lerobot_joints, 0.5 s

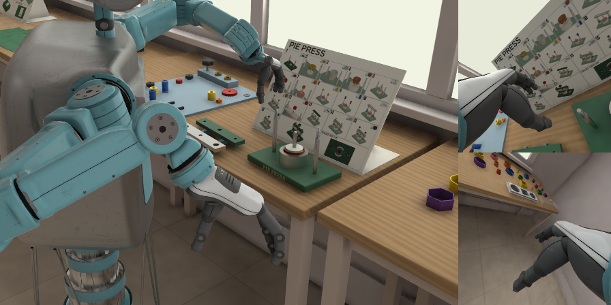R joints 114 128 -78 140 -95 80 -152, 270 -479 223, 0 0 -100, 96 -29 0, 96, tips 15 -12 123, 21 106 124, 4 106 125. L joints 113 56 -105 123 56 -98 111, 498 305 168, 8 5 -100, -71 -70 -9, 70, tips 15 -4 124, 24 -89 125, 6 -89 125. Torso joints 284. Base. Camera 153 -1137 710, 14 89 -44, 99 -15 1
{"right_j1.pos": 113.9, "right_j2.pos": 128.0, "right_j3.pos": -78.1, "right_j4.pos": 140.0, "right_j5.pos": -95.3, "right_j6.pos": 80.4, "right_j7.pos": -151.5, "right_grip.pos": 100, "right_thumb_x.pos": 15.0, "right_thumb_y.pos": -12.0, "right_thumb_z.pos": 123.1, "right_index_x.pos": 21.2, "right_index_y.pos": 105.6, "right_index_z.pos": 124.3, "right_middle_x.pos": 4.0, "right_middle_y.pos": 106.3, "right_middle_z.pos": 125.3, "left_j1.pos": 112.6, "left_j2.pos": 55.9, "left_j3.pos": -104.6, "left_j4.pos": 123.3, "left_j5.pos": 55.6, "left_j6.pos": -97.8, "left_j7.pos": 110.6, "left_grip.pos": 73, "left_thumb_x.pos": 15.3, "left_thumb_y.pos": -3.7, "left_thumb_z.pos": 124.0, "left_index_x.pos": 24.1, "left_index_y.pos": -89.2, "left_index_z.pos": 125.5, "left_middle_x.pos": 6.3, "left_middle_y.pos": -89.1, "left_middle_z.pos": 125.1, "t1.pos": 283.7, "forward.pos": 0.0, "left.pos": 0.0, "turn_left.pos": 0.0}

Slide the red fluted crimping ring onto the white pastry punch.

{"right_j1.pos": 113.9, "right_j2.pos": 127.8, "right_j3.pos": -77.5, "right_j4.pos": 139.9, "right_j5.pos": -94.9, "right_j6.pos": 80.8, "right_j7.pos": -151.5, "right_grip.pos": 100, "right_thumb_x.pos": 15.0, "right_thumb_y.pos": -12.0, "right_thumb_z.pos": 123.1, "right_index_x.pos": 21.2, "right_index_y.pos": 105.6, "right_index_z.pos": 124.3, "right_middle_x.pos": 4.0, "right_middle_y.pos": 106.3, "right_middle_z.pos": 125.3, "left_j1.pos": 111.2, "left_j2.pos": 79.3, "left_j3.pos": -106.1, "left_j4.pos": 123.9, "left_j5.pos": 49.0, "left_j6.pos": -86.2, "left_j7.pos": 92.8, "left_grip.pos": 74, "left_thumb_x.pos": 15.4, "left_thumb_y.pos": -4.0, "left_thumb_z.pos": 123.9, "left_index_x.pos": 24.1, "left_index_y.pos": -89.1, "left_index_z.pos": 125.4, "left_middle_x.pos": 6.2, "left_middle_y.pos": -89.0, "left_middle_z.pos": 125.1, "t1.pos": 281.5, "forward.pos": 0.0, "left.pos": 0.2, "turn_left.pos": 0.0}
